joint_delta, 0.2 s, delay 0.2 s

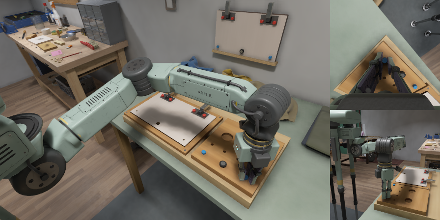R joints 12 102 86 93 -102 -94 46, 504 -459 78, 0 0 -100, -49 87 0, 11. Torso joints 618. Base. Camera 147 -447 571, 66 43 -62, 47 -87 -10

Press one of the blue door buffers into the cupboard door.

R492519468493480469507495
